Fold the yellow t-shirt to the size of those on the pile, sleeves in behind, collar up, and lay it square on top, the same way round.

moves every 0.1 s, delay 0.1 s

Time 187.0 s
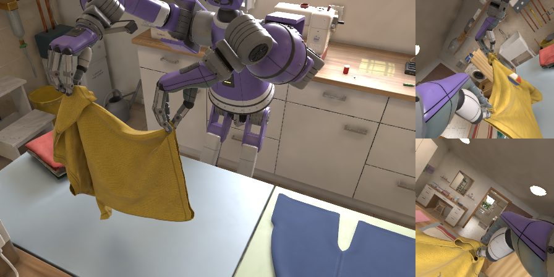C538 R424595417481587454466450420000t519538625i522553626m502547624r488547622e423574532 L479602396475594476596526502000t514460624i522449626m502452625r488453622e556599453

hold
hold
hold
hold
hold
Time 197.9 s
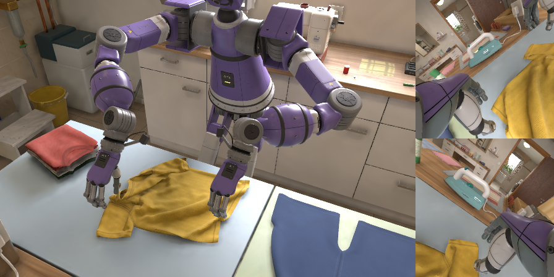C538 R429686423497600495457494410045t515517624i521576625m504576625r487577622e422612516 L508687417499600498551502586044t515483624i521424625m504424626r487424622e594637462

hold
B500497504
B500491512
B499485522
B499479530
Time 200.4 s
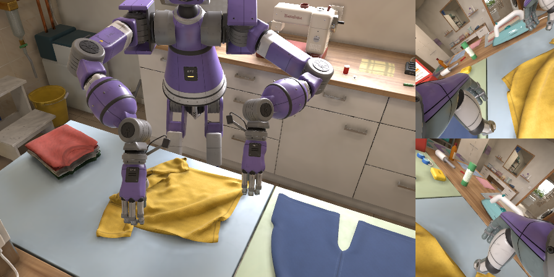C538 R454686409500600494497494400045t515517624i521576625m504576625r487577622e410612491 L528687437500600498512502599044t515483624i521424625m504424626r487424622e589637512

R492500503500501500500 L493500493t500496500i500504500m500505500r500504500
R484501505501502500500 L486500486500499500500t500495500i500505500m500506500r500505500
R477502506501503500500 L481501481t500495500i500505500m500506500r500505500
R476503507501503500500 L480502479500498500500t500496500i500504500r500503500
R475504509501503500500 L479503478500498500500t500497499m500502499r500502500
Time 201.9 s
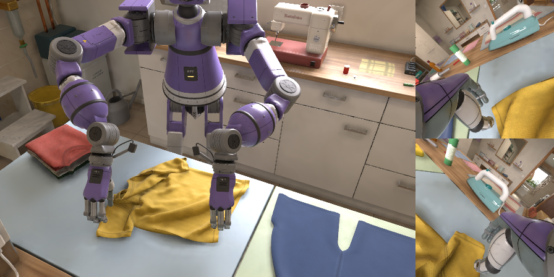C538 R425697419499600498486498401045t515517624i521576625m504576625r487577622e391615501 L505697412500600499507501600030t515475624i521430625m504431625r487430622e558644493

R494516502 L496516494
R497511501 L498511497
L500504499
hold
L500500501
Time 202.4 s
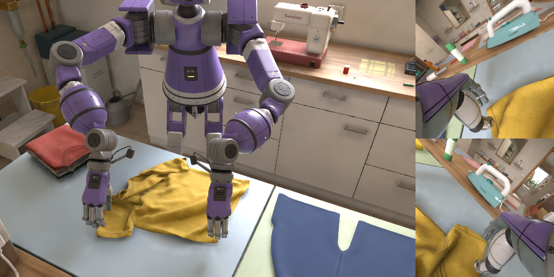C538 R423702420499600498486498401045t515517624i521576625m504576625r487577622e390618501 L503702410500600498507502600030t515475624i521430625m504431625r487430622e554646492

hold
R500503500 L500503500
R500506500 L500506500
R500508500 L499508501
R500509500 L499509501
R500510500 L499510501
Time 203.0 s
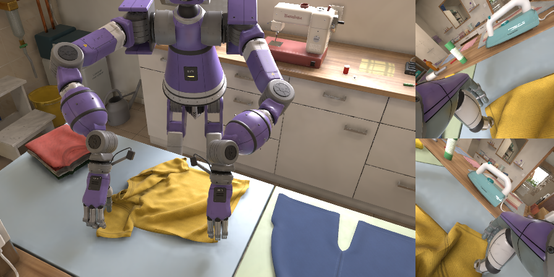C538 R423704420499600498486498401045t515517624i521576625m504576625r487577622e390620501 L503704410500600498507502600030t515475624i521430625m504431625r487430622e554647493

R500509500 L500510500
R500508500 L500508500
R500507500 L500507500
R500504500
L500502501
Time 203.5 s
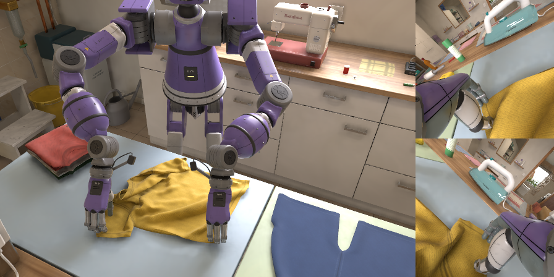C538 R423709420499600498486498401045t515517624i521576625m504576625r487577622e392622500 L503709410500600498507502600030t515475624i521430625m504431625r487430622e552649493

Rt501501500
hold
Rt501503500i500497500m500498500r500497500 Lt501498500i500503500m500502500r500503500
Rt500505500i500495500m500496500r500495500 Lt501496500i500505500m500504500r500505500
Ri500495500m500496500r500495500 L500501499i500505500r500505500
Rt500504500i500495500m500496500r500495500 Lt500496501i500506500m500504501r500505500
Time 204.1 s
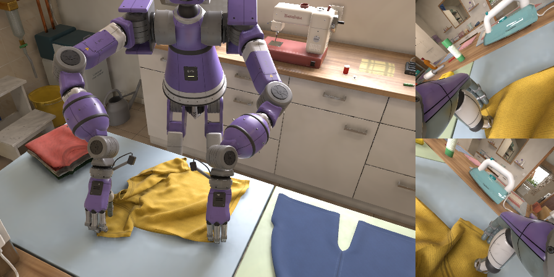C538 R423709421499600498486498401039t515519624i521573626m504573625r488573622e392622500 L503709410500600498507502600024t515473624i521434626m504433625r487434622e552649493

Rt500504500i500494500m500496500r500495500 Li500506500m500504501r500505500
Ri500494500m500496500r500494500 Lt500496500i500506500m500505500r500505500
Rt500504500i500494500m500496500r500494500 L500502500t500494500i500506500m500506500r500505500
Rt500504500i500494500m500496500r500494500 Lt500493500i500506500m500506500r500505500
Rt501505500i500494500m500496501r500494500 Li500506500m500505500r500505500
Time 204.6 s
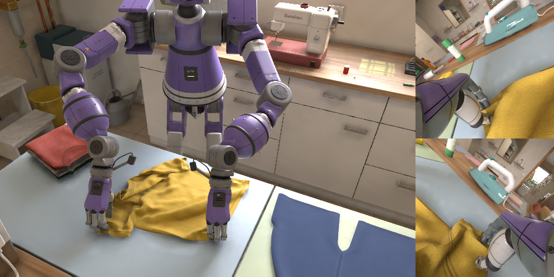C538 R423709421499600498486498401028t514523624i521565626m504567625r488565622e392622500 L503709410500600498507502600011t515467625i521442626m504441625r487441622e552649493

Rt501505500i500494500m500496501r500494500 Lt500493500i500507500m500506500r500506500
Rt500505500i500494500m500495500r500494500 Lt501493499i500507499m500505500r500506500
Rt500505500i500493500m500494500r500494500 Lt501492499i500507498m500505500r500506500
Rt500505500i500493500m500495500r500494500 Lt501491499m500506499r500506500
Rt500506500i500493499m500495500r500494500 Lt501495499i500503499m500507499
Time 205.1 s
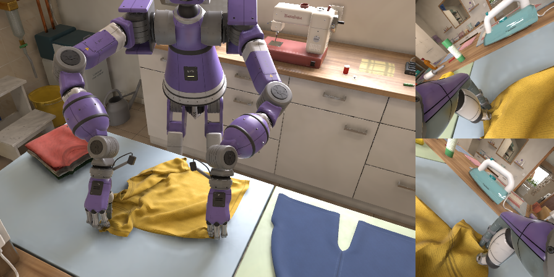C538 R423709420499600498486498401014t515529625i521556626m504559625r487556622e392622500 L503709410500600498507502600000t514463626i521449626m504447626r487450622e552649493

Rt500506500i500492498m500495500r500494500 Lt502482493i499510496m501505497
Rt500506500m500495500r500494499 Lt504468485i498519492m501509495
Rt500507500i500495499m500495500 Lt506457477i497525488m502512493
Rt500508499m500494499 Lm501512493
Rt500503499m500494499r500499500
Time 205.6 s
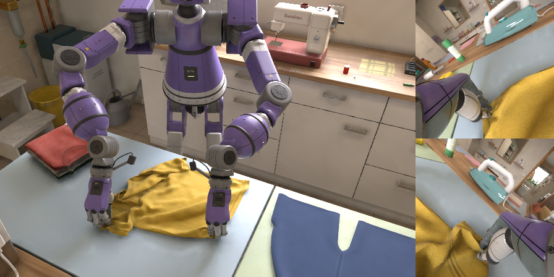C538 R423708420500600498486497401003t515534626i521550625m504553626r487547621e392622500 L503709410500600498507502600000t512454623i520455624m501450626r487453622e552649493

Rt500507498i500499499m500498499 Lt507467481
Rt502521493i499491496m500495497
Rt504534486i498484493m501492495
Rt505542478i497478489m501488493 Lm504513493
hold
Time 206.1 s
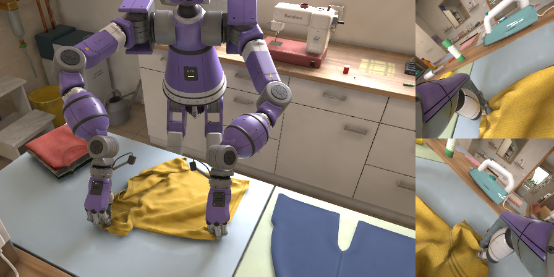C538 R423708420499600497486497401000t515536625i521550625m505552626r487547621e392622500 L503709410500600498507502600000t512452623i521456623m501448626r487453622e552649493

Ri498478488
hold
Rt505540479
R500503501
L500502499
hold
